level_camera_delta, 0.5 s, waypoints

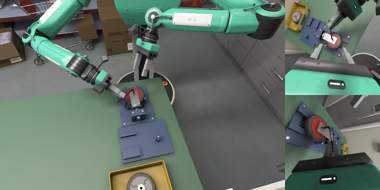R -83 573 424, 81 47 -34, 37 -87 -32, 5. L -7 515 513, -28 82 -50, -48 33 81, 66. Base. Camera 673, 0 80 60, 100 -1 0

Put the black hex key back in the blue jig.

R502496497501497501495 L500500499
